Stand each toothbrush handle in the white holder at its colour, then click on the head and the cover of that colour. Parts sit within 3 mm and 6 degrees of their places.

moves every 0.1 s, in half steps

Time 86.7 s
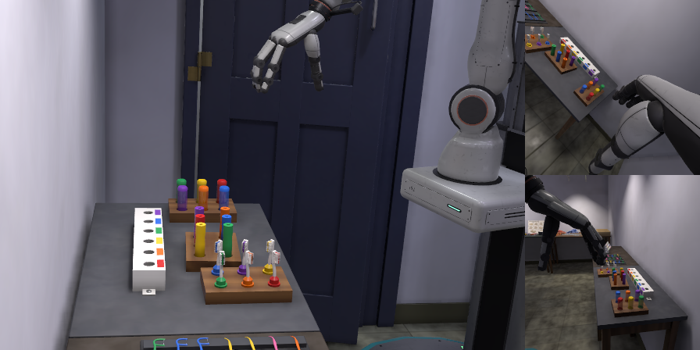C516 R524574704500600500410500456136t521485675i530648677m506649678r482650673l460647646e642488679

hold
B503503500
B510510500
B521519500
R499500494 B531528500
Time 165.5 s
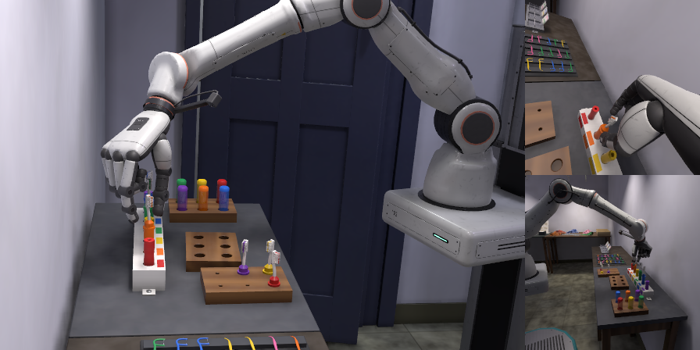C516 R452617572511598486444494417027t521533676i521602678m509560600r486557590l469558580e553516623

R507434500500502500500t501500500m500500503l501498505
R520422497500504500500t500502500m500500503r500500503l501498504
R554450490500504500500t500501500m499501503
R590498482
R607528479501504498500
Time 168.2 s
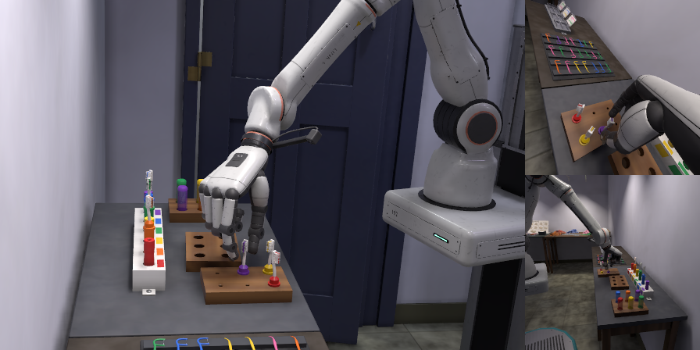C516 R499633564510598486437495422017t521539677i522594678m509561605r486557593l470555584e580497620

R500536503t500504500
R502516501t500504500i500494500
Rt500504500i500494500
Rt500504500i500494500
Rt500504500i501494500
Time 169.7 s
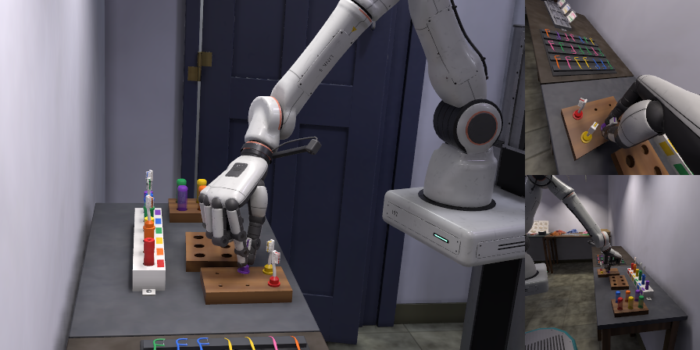C516 R499636564510598486437495422000t521548677i524570678m509562601r486557590l470556581e577498620

R502496501t502514496m500500495r500500496l501501496
R500476503i500497498m500500496r500500496
R497452508m500500496r500501496l500501497
R483432523m500500496r500501496l500501497
R468424541m500500496r500501496l500501497
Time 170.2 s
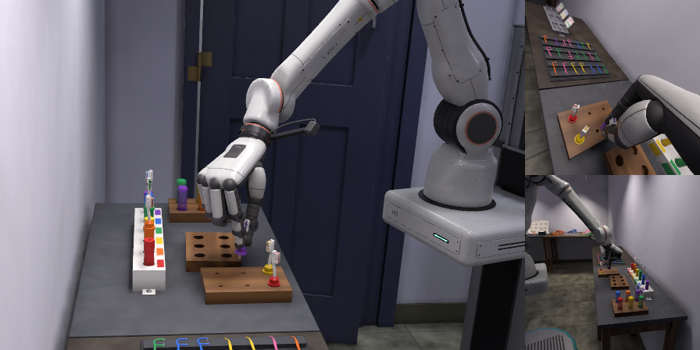C516 R497625567509599485437494422000t521548677i524570677m509562594r486558584l470558576e582496622

R453432557m500500496r499501496l500501497
R445444569m500501496r499501497l500501497
R440458575
R439464577m500502498r500502498
R437466576
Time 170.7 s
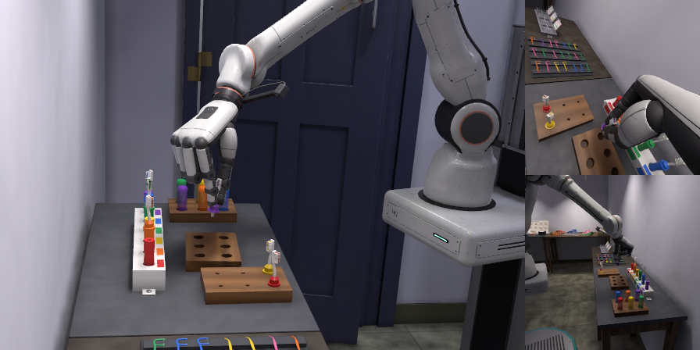C516 R481612585509598485437494422000t521548677i524570677m509564589r486560580l469559573e580496628

R437466576
R437464576
R439464577
R439466577
R437468576
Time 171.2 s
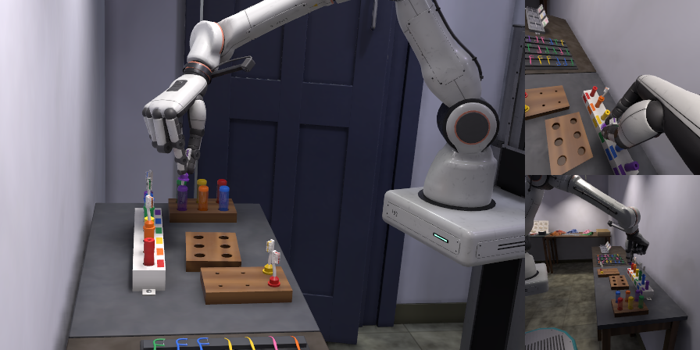C516 R463603606510598485437494422000t521548677i524570677m509564589r486560580l469559573e570502635

R437472576t503515496i500498499r499501499
R436480577
R438498578
R441516574
R454542556
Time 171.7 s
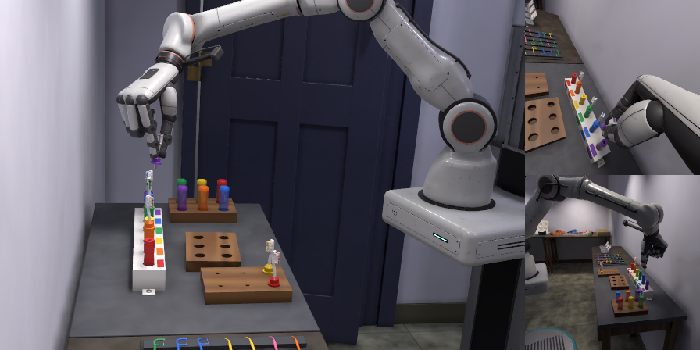C516 R446603626510598485437494422000t521548677i524571677m509564589r485561579l469559572e556514643

R470558535
R488554516
R498536506
R501516498
hold
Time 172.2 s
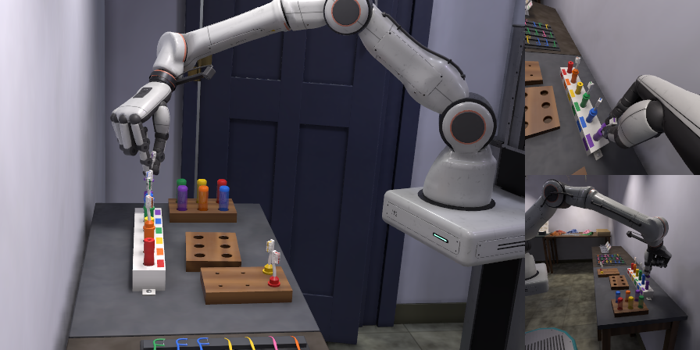C516 R443613630510598485437494422000t521548677i524571677m509564589r485561579l469559572e550522646

hold
hold
R501494498505500496500
R500494497510500490500
R499500494511502488500
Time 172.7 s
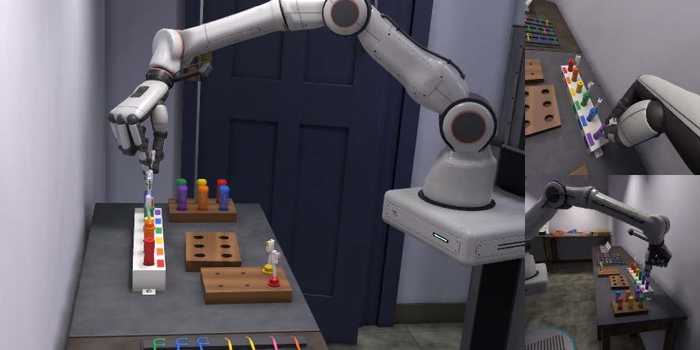C516 R443613630514598489437501422000t521548677i524571677m509564589r485561579l469559572e549522645

R498506496510502490500
R500502497506500495500
hold
hold
hold
R501506498505500496500
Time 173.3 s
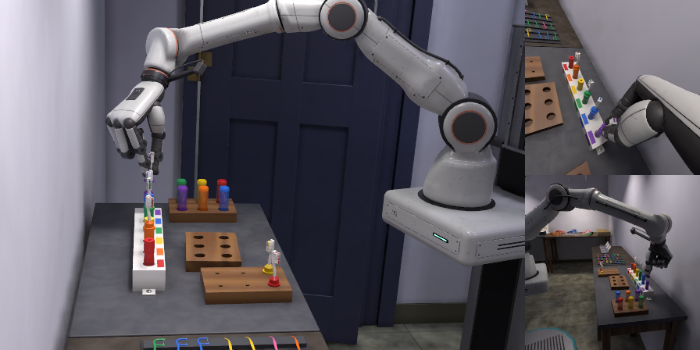C516 R443614629518598493437506423000t521548677i524571677m509564589r485561579l469559572e547524644

R502514497508500493500
R501514496505500494500
R501508498
R503508500
R503508500
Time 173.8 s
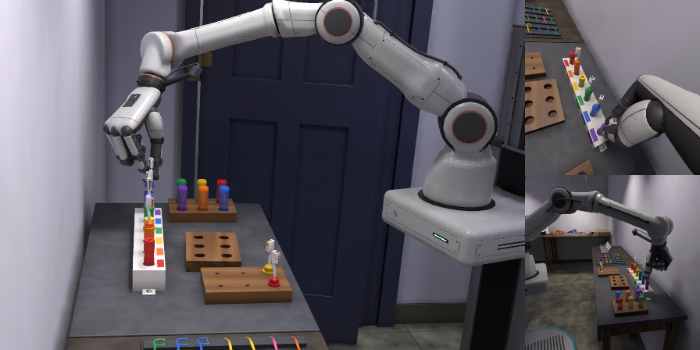C516 R443617629522598496437511423000t521548677i524570677m509564589r485561579l469559572e545527643

R501512498
R501518498
hold
R503516500
hold
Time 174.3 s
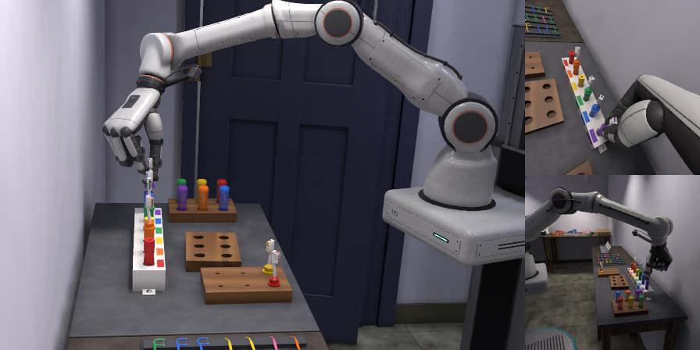C516 R442618629521598496437511423000t522547677i524569677m509564589r485561579l469559572e545528643

hold
R504502501
R504488501
R503478500
R503470500
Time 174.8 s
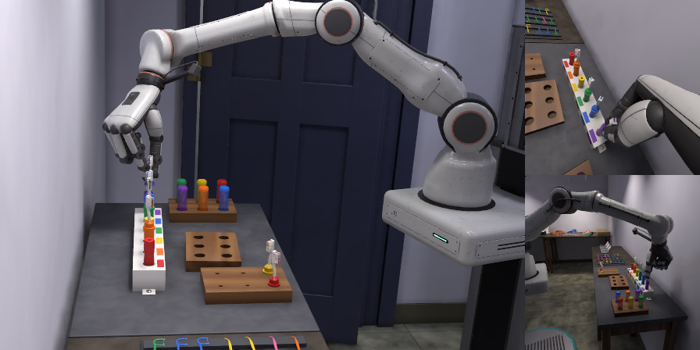C516 R442615629522598497437511423000t522547677i524570677m509564589r485561579l469559572e545527643

R503478500
hold
hold
hold
hold
R503508500
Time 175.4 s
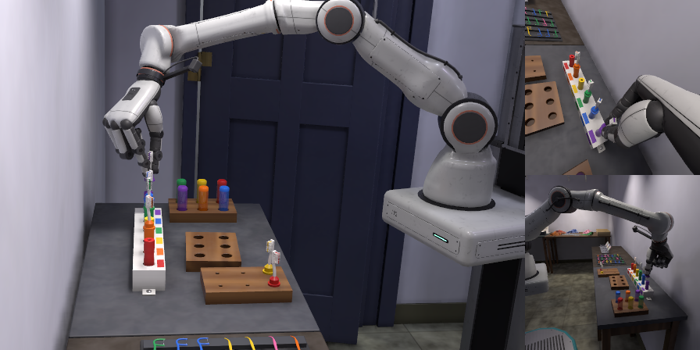C516 R442614629521598496437511423000t522547677i524570677m509564589r485561579l469559572e546527643

R503518500
R503518500
R503510500
R503506500
R503508500
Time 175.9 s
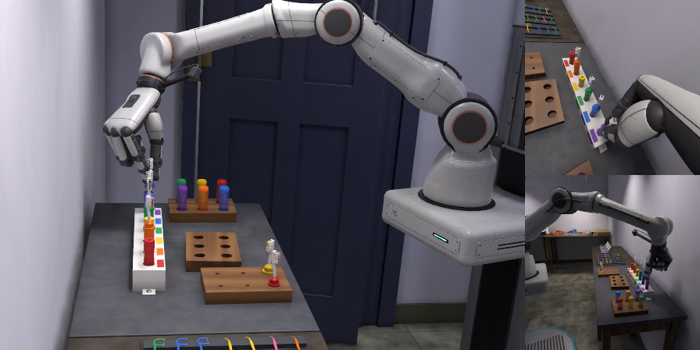C516 R442618629522598496437511423000t522547677i524570677m509564589r485561579l469559572e545527643

R501512498
R501518498
R503518500
hold
hold
R504504501
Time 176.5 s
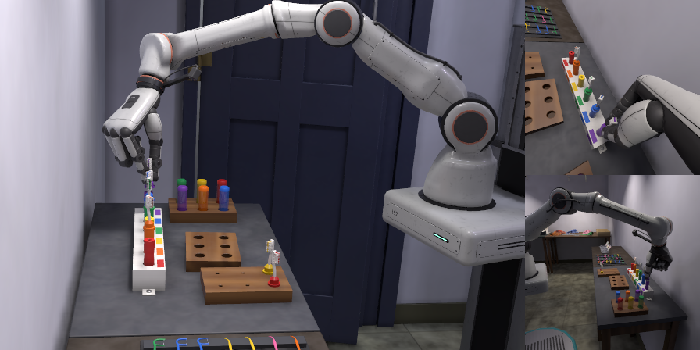C516 R442618629521598496437511423000t522547677i524569677m509564589r485561579l469559572e544528643

R504490501
R503478500
R503472500
R503478500
hold
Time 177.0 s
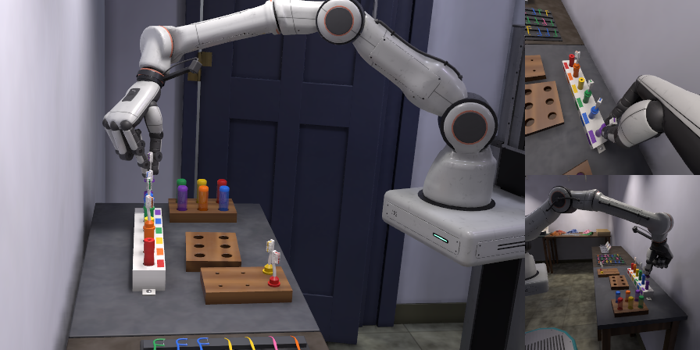C516 R442614629521598496437511423000t522547677i524570677m509564589r485561579l469559572e545527643

hold
hold
R501506498
R501514498
R501516498
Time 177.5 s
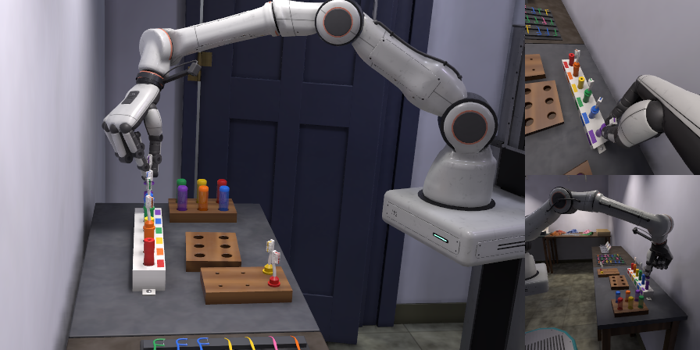C516 R442616629522598496437511423000t522547677i524570677m509564589r485561579l469559572e545527643

R503510500
R503508500
R502510501
R502512501
R503512500
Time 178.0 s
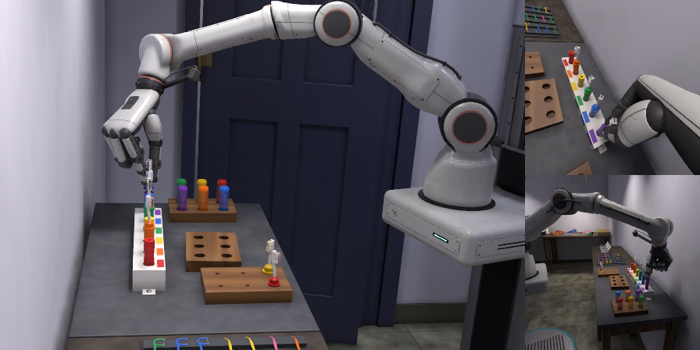C516 R442619629521598496437511423000t522547677i524570677m509564589r485561579l469559572e544528643

R503512500
hold
hold
R506516502t502518495i500498499
R509526501t502521494i501496498
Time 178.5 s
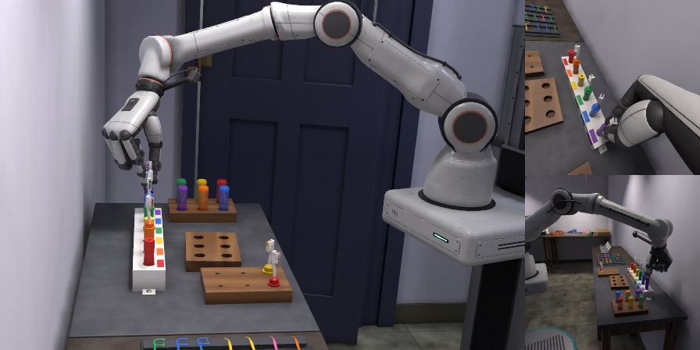C516 R442620628521598496437511423000t522547677i524570677m509564589r485561579l469559572e544529643

R508532503i501496498
R506532502i501496498
R508532503t502519494i502490495
hold
hold
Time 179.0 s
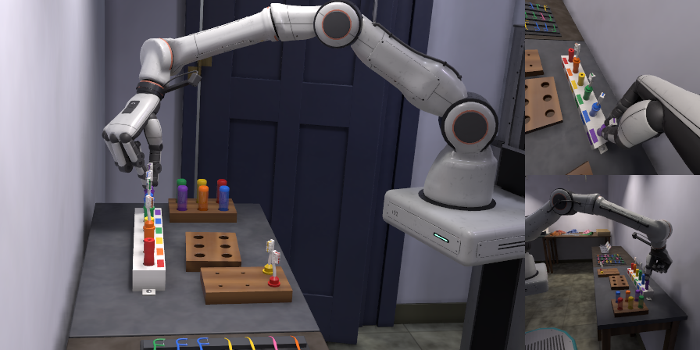C516 R442621628521598496437510423000t521545678i525567676m509564589r485561579l469559572e544529643

hold
R508528503i501493497
R506514502t501510498i500497499
R504500501t500499500i500501500
R503498500
Rt500499500i500502501
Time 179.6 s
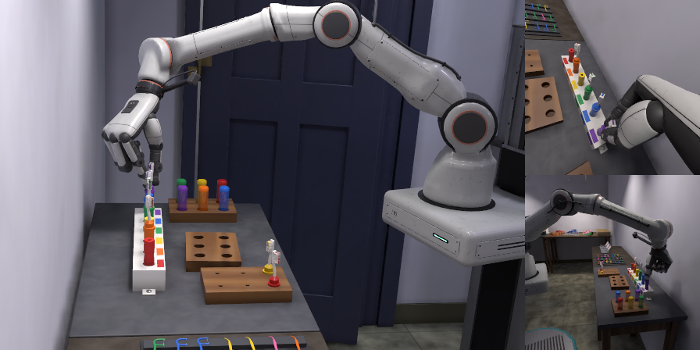C516 R442621628522598496437511423002t521541678i525565676m509564589r485561579l469559572e544529643

Rt500500499i499504501
R504496501t500499499i499506502
Rt501495499i497523503m500498507r500499502l500500504
R502492501t501490499i496534502m500497510r500497509l500499505
R501476498t501487499i497533499m500498511r500498506l502496506
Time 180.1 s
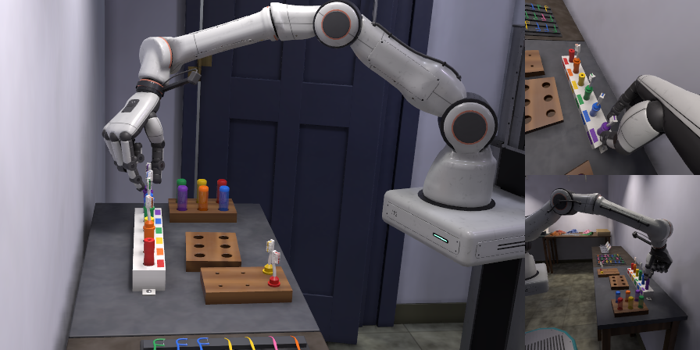C516 R442620629522598496437511423021t521534677i522592679m509561597r486558585l468558577e544529643

R501456498t500492500i499515499m500498506r500499504l501497506
R504428498499498502500t500498500i500502500m500500503r501498505l500500504
R510412493498496503500t500503500m500500503l500501504
R532422469t500504500r500498504l501500502
R557450442499498502500t500504500m500501503r500500503l501499503
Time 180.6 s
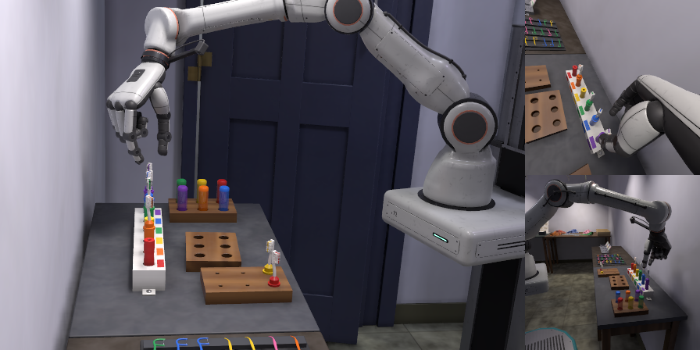C516 R446602624520598495438509422027t522532677i522600678m509561603r486556591l469556583e550521642

R571480426496496502500t500503500m500501502l501499501
R575498424496496502500m500501502r500501502l501499501
R577512422497496500500
R575518421496496502500
R574520423496496502500
